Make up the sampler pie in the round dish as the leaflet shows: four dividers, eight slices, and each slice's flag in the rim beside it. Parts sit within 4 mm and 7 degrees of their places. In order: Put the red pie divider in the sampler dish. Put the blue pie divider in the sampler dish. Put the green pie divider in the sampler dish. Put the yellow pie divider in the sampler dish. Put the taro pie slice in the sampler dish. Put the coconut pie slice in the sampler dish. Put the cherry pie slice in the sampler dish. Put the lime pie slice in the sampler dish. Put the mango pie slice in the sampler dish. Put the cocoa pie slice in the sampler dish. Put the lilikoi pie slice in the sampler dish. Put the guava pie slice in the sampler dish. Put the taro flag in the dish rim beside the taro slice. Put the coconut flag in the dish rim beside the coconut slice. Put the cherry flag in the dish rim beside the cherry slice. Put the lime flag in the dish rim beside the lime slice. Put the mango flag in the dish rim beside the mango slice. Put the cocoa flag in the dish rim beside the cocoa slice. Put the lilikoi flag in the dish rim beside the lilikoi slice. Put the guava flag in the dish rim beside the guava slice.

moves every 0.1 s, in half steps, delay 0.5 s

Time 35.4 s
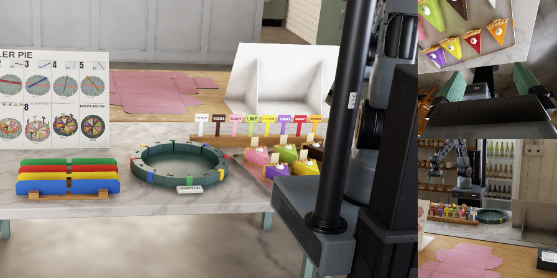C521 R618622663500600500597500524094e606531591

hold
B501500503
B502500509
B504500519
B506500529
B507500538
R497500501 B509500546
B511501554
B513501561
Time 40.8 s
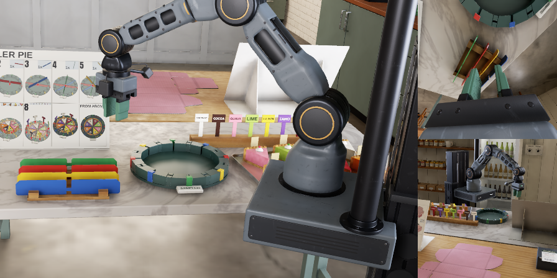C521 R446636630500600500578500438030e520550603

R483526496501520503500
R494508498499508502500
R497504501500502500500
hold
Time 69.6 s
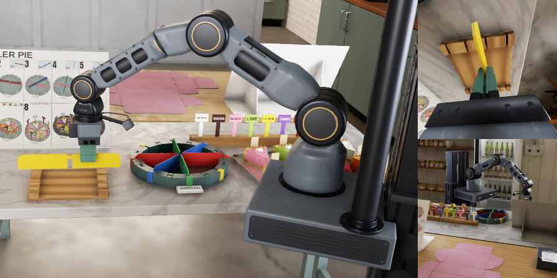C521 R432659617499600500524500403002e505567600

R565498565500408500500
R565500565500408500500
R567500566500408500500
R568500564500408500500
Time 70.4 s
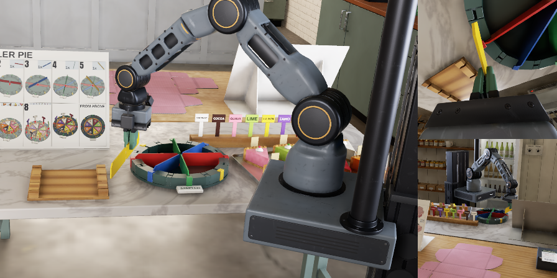C521 R459658642499600499600500493002e518556612

R534502535500450500500
R518510519501472498500
R507516507501488498500
R502512501500496500500
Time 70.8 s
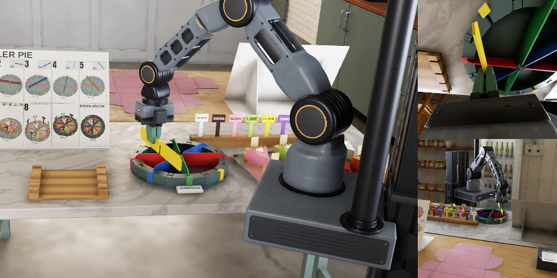C521 R471658654500600500587501550002e524553618

hold
hold
hold
hold
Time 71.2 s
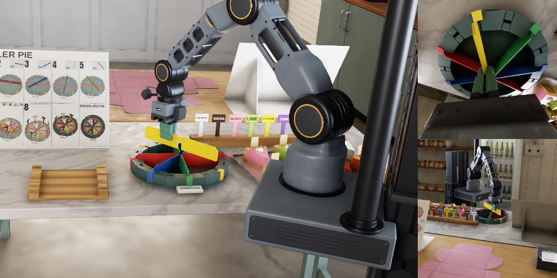C521 R480658663500600500556501583002e528553622

hold
hold
hold
hold
R500502500
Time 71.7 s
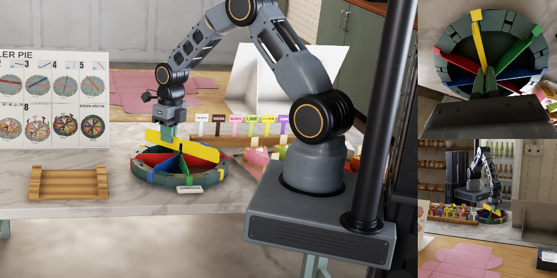C521 R481660664500600500554500584002e527554623

R502506501
R502514501
R500520500
R500526500
R500530500
R500532500
R500530500
R501524498
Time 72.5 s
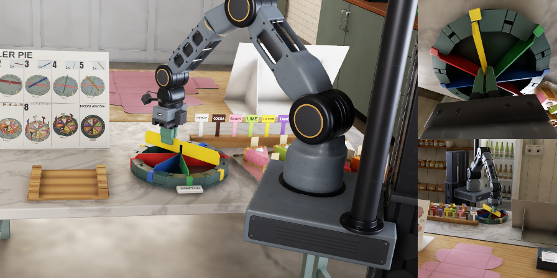C521 R481662664500600500554500584002e527555623

R500514500
R500506500
hold
hold
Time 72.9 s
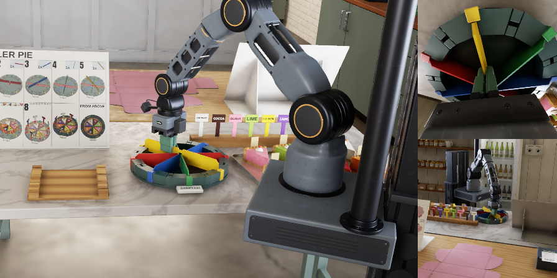C521 R481669664500600500554500584002e525558625

R500502500500500500514
hold
hold
hold
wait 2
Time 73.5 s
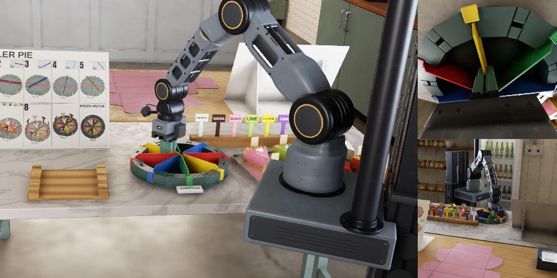C521 R481671664500600500554500584002e524560626

R500492500
R500478500
R503456499
R508434498500496500500
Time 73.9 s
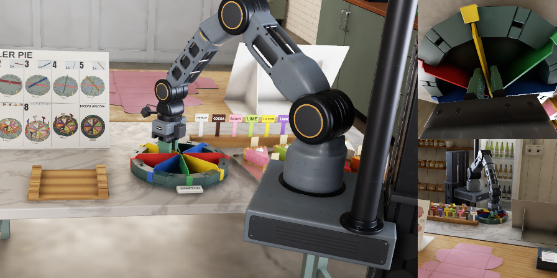C521 R481672664500600500554500584016e524560626

R528432497500490500500
R558452493500480500500
R588474491498470499506
R610490489498462499500
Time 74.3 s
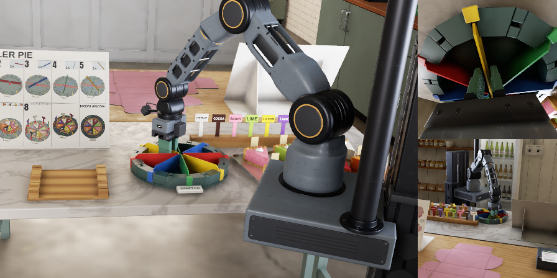C521 R481670664500600500554500584016e524559625

R624498487500458500500
R628500484501456498500
R628500484501454498500
R628502484498454499500
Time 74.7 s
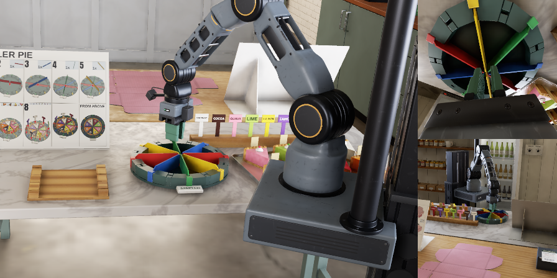C521 R487657663499600500547500588016e532550621

R629502487498456499500
R627500486501456498500
R617500487501460498500
R604500488499464497500
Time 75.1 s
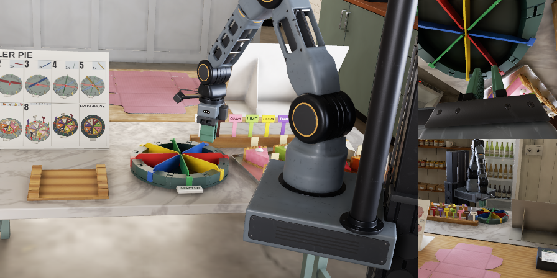C521 R512656660499600500519500598022e545541618

R575502492499474497500
R545500497501484498500
R520500499501492498500
R507500500
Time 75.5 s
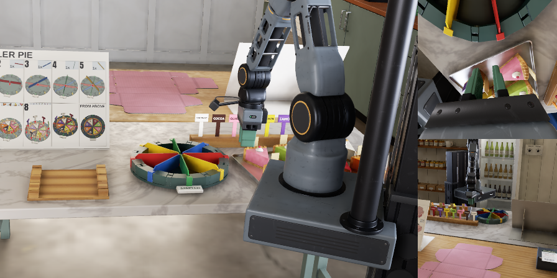C521 R540656657499600500486500599022e558536614

hold
hold
hold
hold
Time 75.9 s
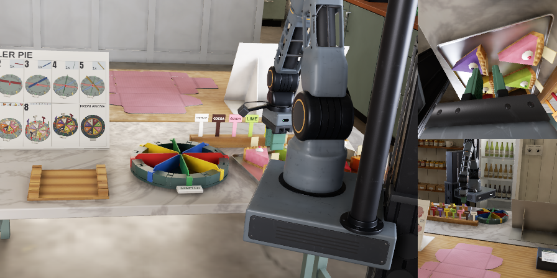C521 R556656655499600500466500594022e565534612

R500510500
R500522500
R500530500
R500532500500500500492
R500528500
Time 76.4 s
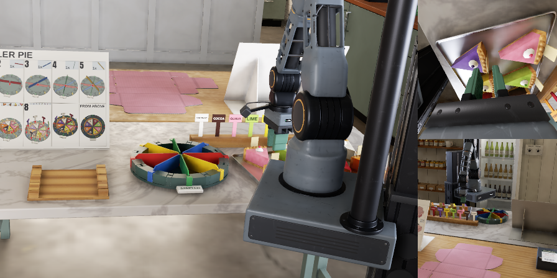C521 R557656655500600500465500594022e565534612

R500522500500500500478
hold
R500502500
hold
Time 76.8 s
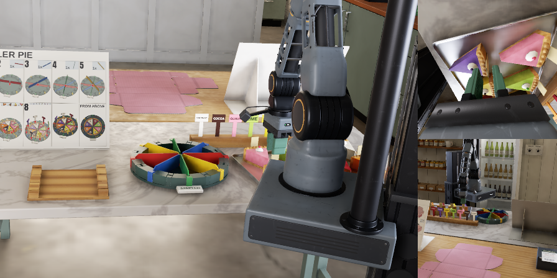C521 R557660655500600500465500594022e564536616

R500500500
hold
R500498500
R500484500
